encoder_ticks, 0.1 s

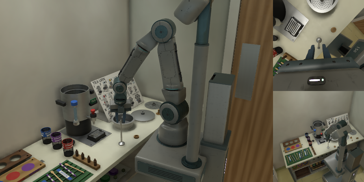R joints 13 5 20 144 -22 28 82, 361 1 158, 10 -14 -99, -82 -57 0, 26. Torso joints 511. Base. Camera -273 1097 842, 41 -83 -38, -90 -44 -1
2191,2100,2274,3690,1797,2372,2976,26,511,0,0,2048

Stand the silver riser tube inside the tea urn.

2184,2122,2265,3697,1762,2347,3009,26,511,0,0,2048
